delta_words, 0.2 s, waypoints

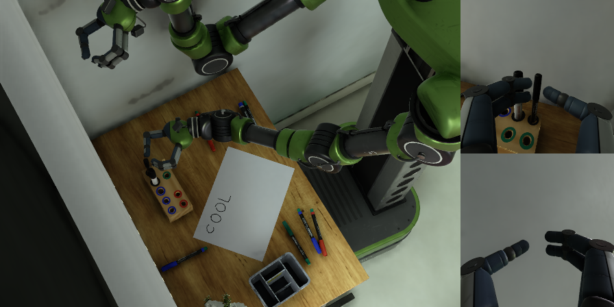R -304 1293 700, -49 26 -83, 78 -31 -55, 22, tips 0 -20 130, 12 19 130, -12 19 130. L -247 1830 681, -72 2 -69, -69 -1 72, 16, tips 0 17 129, 12 -16 130, -12 -16 130. Base. Camera 1962, -1 93 36, 100 1 0

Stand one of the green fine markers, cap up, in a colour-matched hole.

R right 0 open 1t500500500i500500500m500501500 L right 23 up 8 away 17 tipaway 4 ccw 1 close 1t500499500i500500500m500500500 B500500500
